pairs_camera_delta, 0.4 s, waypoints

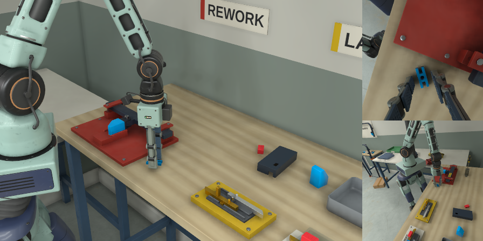R -75 105 1213, 1 89 46, 19 -46 87, 40. Base. Camera 667, -1 -89 -45

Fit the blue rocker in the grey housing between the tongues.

position x=+0 y=+1 z=+0 rotation rx=+0.0 ry=+0.0 rz=+0.0 grip=-40 | base forward=+0 left=+0 turn_left=+0.0
